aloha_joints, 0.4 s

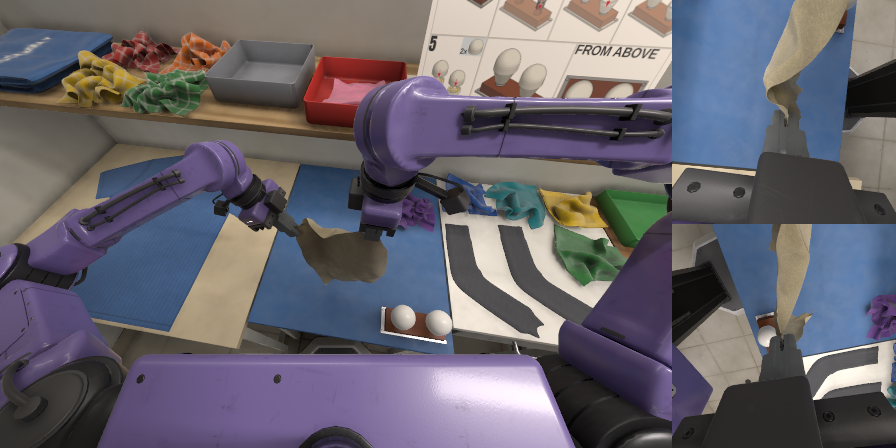R joints 126 37 86 124 -23 -107 42, 323 -65 350, 0 0 -100, 98 -20 0, 2. L joints 69 59 116 125 -48 -93 -11, 389 100 247, -10 -50 -86, -98 20 0, 2. Torso joints 753. Base. Head 0 57. Camera 120 0 695, 54 0 -84, 0 -100 0
[1.199, 1.037, 2.026, 2.183, -0.834, -1.626, -0.186, 0.02, 2.194, 0.645, 1.494, 2.173, -0.395, -1.875, 0.726, 0.02, 0.753, 0.000, 0.000, 0.000, 0.000, 1.001]

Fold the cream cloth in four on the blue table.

[1.348, 1.062, 1.968, 2.244, -0.762, -1.825, -0.016, 0.03, 2.161, 0.635, 1.475, 2.226, -0.474, -1.806, 0.741, 0.03, 0.752, 0.000, 0.000, 0.000, 0.002, 1.002]
